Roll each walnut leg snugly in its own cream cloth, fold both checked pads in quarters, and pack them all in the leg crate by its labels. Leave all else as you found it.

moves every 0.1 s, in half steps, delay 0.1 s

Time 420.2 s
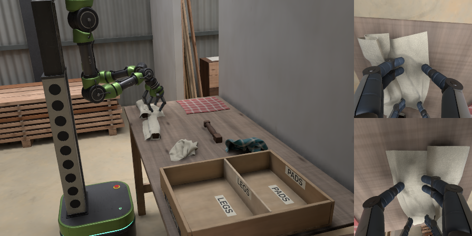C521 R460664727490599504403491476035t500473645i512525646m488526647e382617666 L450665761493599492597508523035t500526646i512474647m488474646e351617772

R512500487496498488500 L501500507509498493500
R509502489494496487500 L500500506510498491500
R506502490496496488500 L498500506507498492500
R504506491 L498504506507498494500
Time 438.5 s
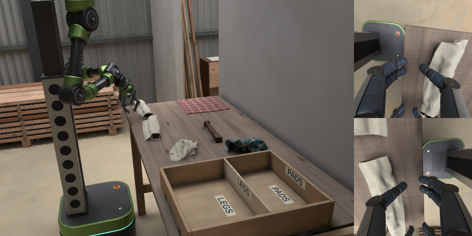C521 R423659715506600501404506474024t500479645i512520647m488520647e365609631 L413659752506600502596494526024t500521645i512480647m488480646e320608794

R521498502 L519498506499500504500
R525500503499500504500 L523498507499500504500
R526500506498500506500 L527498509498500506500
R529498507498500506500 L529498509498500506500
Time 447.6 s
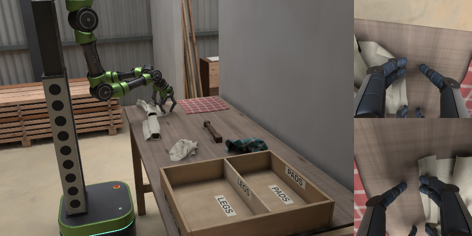C521 R477667728500600500403500474024t500479645i512521647m488519646e391616672 L464667766500600500597500526024t500521645i512480647m488480646e361616771

R494470500502500501500 L493470497498500499500
R490470498504500501500 L489470496496500499500
R486472498 L485472494
R482472497504500500500 L480472492496500499500
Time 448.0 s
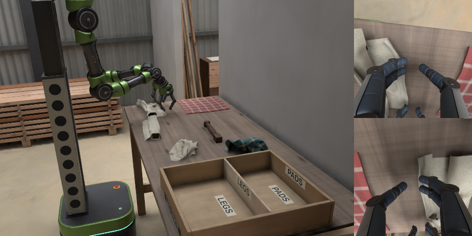C521 R476663728499600501403500474024t500479645i512520647m488519646e390616672 L464662766500600499597500526024t500521645i512480647m488480646e361616771

R477474497 L474474490496500500500
R473474498504500501500 L471476486496500500500
R468476498504500501500 L467478485
R467480497504500501500 L465480484496500499500
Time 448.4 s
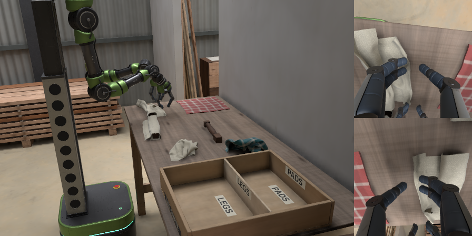C521 R473658728499600503403500474024t500479645i512520647m488519646e388616671 L460658764501600497597500526024t500521645i512480647m488480646e358617771

R469484496 L467484487
R475488497502500501500 L474490490
R484492498 L483494493
hold
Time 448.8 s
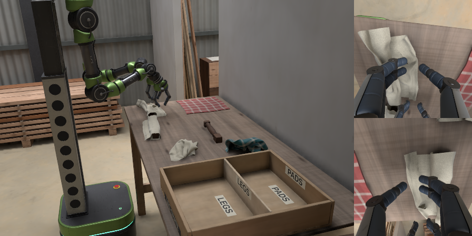C521 R468655728499600505403500474024t500479645i512520647m488519646e385617668 L455655762501600495597500526024t500521645i512480647m488480646e353617772

hold
hold
R498500499 L499498497500496500500t500502500i500499500m500499500
R499500497 L499498497500494500500
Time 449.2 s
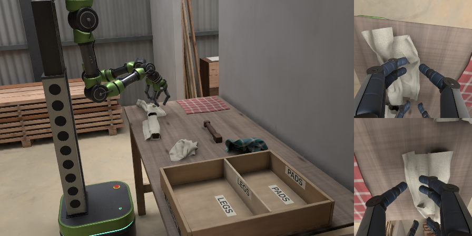C521 R467655728498600505403500474024t500479645i512520647m488519646e385617668 L454655762501600495597500526024t500521645i512480647m488480646e353617772

L499498497500488500500i500499500
R500500496 L499500497502484501500
R502500494 L499500497502478501500
R503500493 L498502495502474501500
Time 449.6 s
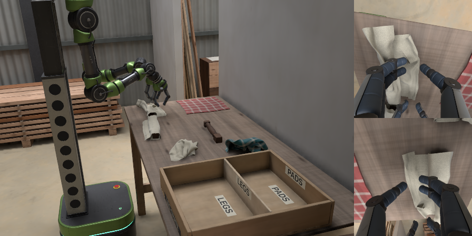C521 R468655727498600505403500474024t500479645i512520647m488519646e385617668 L454655761501600495595500532027t500523645i512479647m488479646e353617772

R503500493 L499504493502472501500
R501500492 L499506493504470501500
R501500492 L500506494504470501500
R501500492 L500506494504470501500
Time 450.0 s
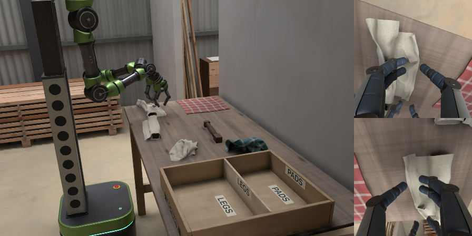C521 R468655726498600505403500474024t500479645i512520647m488519646e384617668 L454656760501600497589500546027t500523645i512479647m488479646e355617772

R500500494 L498508495502470501500
R502500494 L499510493502470501500
R502500494 L498510495502470501500
R503500493 L499512493503470503500
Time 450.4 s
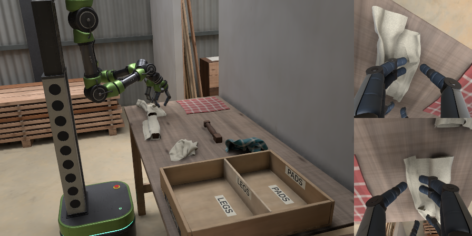C521 R469656725498600505403500474024t500479645i512520647m488519646e384617667 L454657760501600498579500561027t500523645i512479647m488479646e357617771

R501500492 L500516494504470501500
R501500492 L500522494502472501500
L499532493500474500500
R500498494 L499536493500476500500
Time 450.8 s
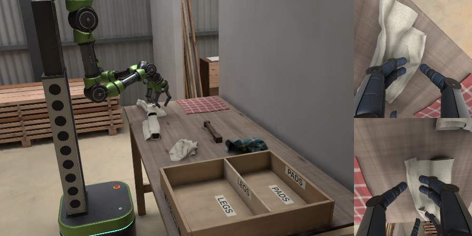C521 R469656724498600505403500474024t500479645i512520647m488519646e384617667 L454660759500600500568500574027t500523645i512479647m488479646e360616770

L500534496500482500500
R500500496 L499526497500486500500
R501500498 L499516497
hold
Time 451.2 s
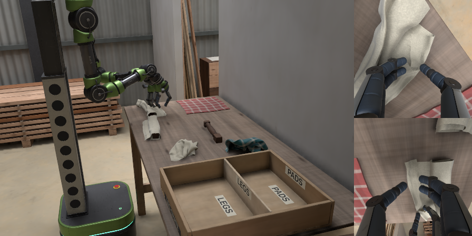C521 R470656723498600505403500474024t500479645i512520647m488519646e384617667 L455666758500600500558500581027t500523645i512479647m488479646e362616769

hold
hold
Lt500497500i500504500m500504500
Lt500496500i500505500
Lt500496500i500505500m500504500
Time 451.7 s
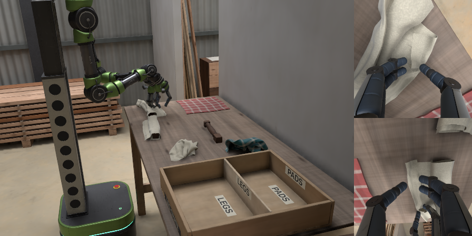C521 R470656723498600505403500474024t500479645i512520647m488519646e384617667 L455667757500600500557500582024t500522645i512480647m488480646e362616769

Lt500496500i500505500m500505500
Lt500496500i500505500
Lt500496500i500505500m500505500
Lt500496500i500505500m500505500
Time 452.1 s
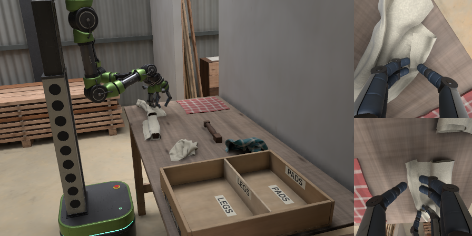C521 R470656723498600505403500474024t500479645i512520647m488519646e384617667 L455667757500600500557500582014t500517645i512486647m488485646e362616769

Lt500496500i500505500m500505500
Lt500496500i500505500m500505500
Lt500496500i500506500m500505500
Lt500496500i500506500m500505500
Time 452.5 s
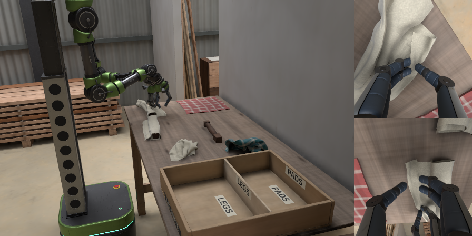C521 R470656723498600505403500474024t500479645i512520647m488519646e384617667 L455667757500600500557500582003t500512645i512492647m488491647e362616769

Lt500496500i500506500m500505500
Lt500496500i500505500m500505500
Lt500495500m500505500
Lt500495500m500504500
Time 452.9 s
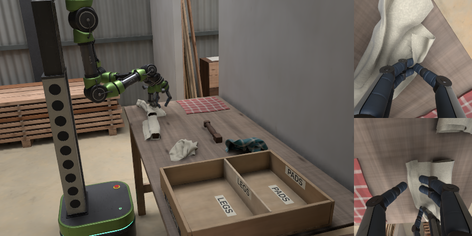C521 R470656723498600505403500474024t500479645i512520647m488519646e384617667 L455667757500600500557500582000t500509646i512497648m488496647e362616769

Lt500494500
Lt500497499i500505498m500503499
Lt500493496i500508496m500506497
Lt500491495i500510495m500508496
Li500509496m500507497
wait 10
L500496500500502500500
L500492500500504500500
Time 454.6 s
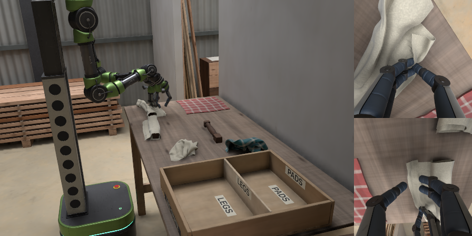C521 R470656723498600505403500474024t500479645i512520647m488519646e384617667 L455667757500600500557500582000t500507646i512496648m488499647e362616769

L502484501500508500500
L504480501500510500500
L506480502500514500500
L506480502500514500500
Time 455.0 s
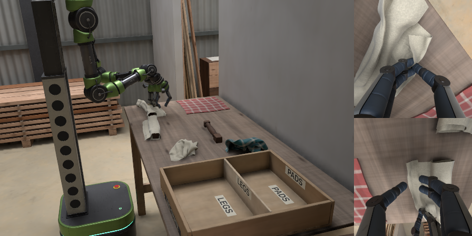C521 R470656723498600505403500474024t500479645i512520647m488519646e384617667 L455665758500600500561500579000t500507646i512496648m488499647e362616769

L507482503500514500500
L507484503500514500500
L507486503500514500500
L507488503501514498500
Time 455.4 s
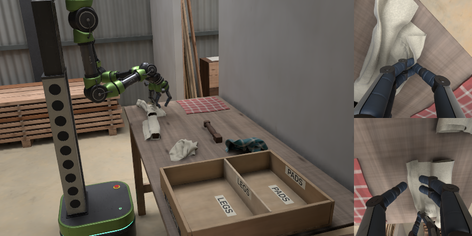C521 R470656723498600505403500474024t500479645i512520647m488519646e384617667 L457662758499600500567500574000t500507646i512496648m488499647e363616769

L507490505501514498500
L507492505500514500500
L507494505500512500500
L506496502500510500500
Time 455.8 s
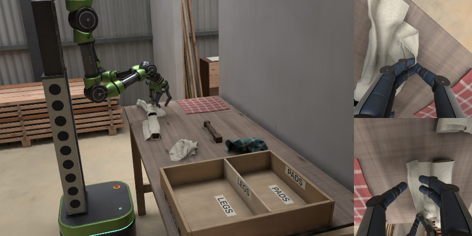C521 R470656723498600505403500474024t500479645i512520647m488519646e384617667 L458660759500600500573500568000t500507646i512497648m488499647e363616769

hold
hold
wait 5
L497496501500502500500
L499494502500506500500
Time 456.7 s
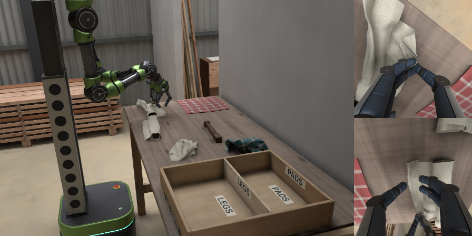C521 R470656723498600505403500474024t500479645i512520647m488519646e384617667 L459660759500600500575500566000t500507646i512497648m488499647e363616769

L501490503500512500500
L504488501500518500500
L506486502500522500500
L505486504500522500500
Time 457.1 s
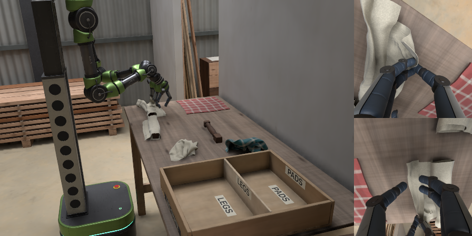C521 R470656723498600505403500474024t500479645i512520647m488519646e384617667 L459659759500600500579500561000t500507646i512497648m488499647e363616769

L505486504499522497500
L503486503501522498500
L501484503500524500500
L500484504500524500500
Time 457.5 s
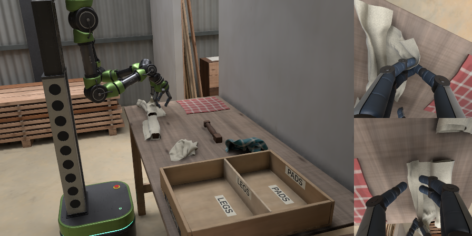C521 R470656723498600505403500474024t500479645i512520647m488519646e384617667 L461657760500600500586500550000t500507646i512497648m488499647e362616770

L500484504500522500500
L500486504500522500500
L501488503500518500500
L499490502500514500500
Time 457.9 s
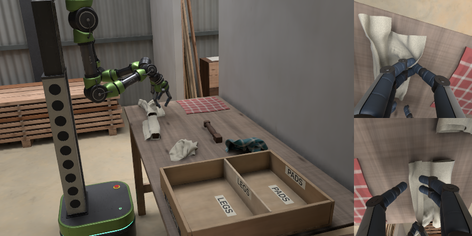C521 R470656723498600505403500474024t500479645i512520647m488519646e384617667 L461654761500600500592500538000t500507646i512497648m488499647e362616770

hold
hold
hold
hold
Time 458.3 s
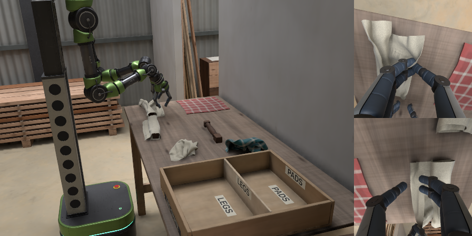C521 R470656723498600505403500474024t500479645i512520647m488519646e384617667 L461653761500600500595500533000t500507646i512497648m488499647e362616770

R495498502t500494501i500505500m500506501
R494498504t500492501i500508500m500509501 L498500499498500499500
R493500508501500503500t500493500
R491500511m500504500
R490502515502498505500 L497498501498500499500
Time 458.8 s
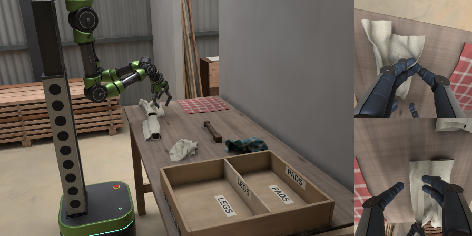C521 R469656724498600505403499474038t500472646i512527647m488527647e384617667 L461653761500600500595500533000t500507646i512497648m488499647e361616770

R489502517
R488504519502500505500 L499498502498502499500
R487506521502500505500 L500498500496502499500
R487508521501500507500
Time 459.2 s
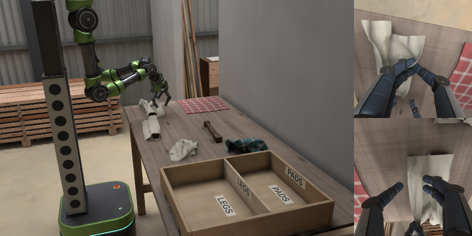C521 R468657727495600506404497474040t500471645i512528647m488528647e385617668 L461653761500600499595500532000t500507646i512497648m488499647e361616771

R487508521501500507500
R488510519501500507500 L497498501496502499500
R489512517501500507500
R491512516502498505500
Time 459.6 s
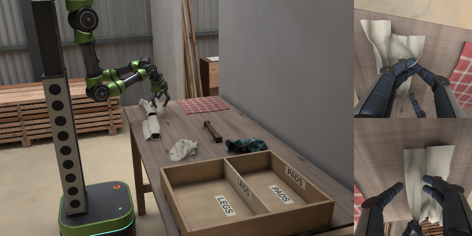C521 R466658730491599507404493474040t500471645i512528647m488528647e386617669 L461653761501600497595500531000t500507646i512497648m488499647e361616771

R491514516503498503500 L498500499496500499500
R492516514 L498500499
R493518512504500501500 L498500499496500499500
R496520511 L497498501
